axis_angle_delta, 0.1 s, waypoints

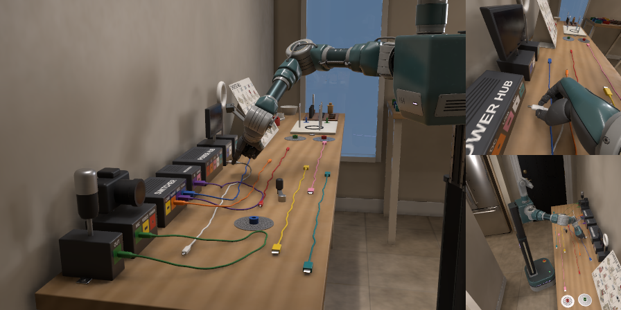R 508 -396 54, 47 -25 -85, -48 -88 -1, 1, tips 15 35 125, 18 56 126, 7 45 62, -10 43 56, -22 42 51. Base. Camera 708 1234 454, -11 -97 -23, -99 12 -2

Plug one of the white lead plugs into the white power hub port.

position: -4.5 3.4 -0.2; rotation: 0.13 0.19 -0.97 0.9; gripper: 0.0; thumb: 0.2 1.5 -0.5; index: 0.1 -1.5 -0.5; middle: 0.0 0.0 0.1; ring: 0.0 0.0 0.0; little: 0.0 0.0 0.0
base: 0.0 0.1 0.0
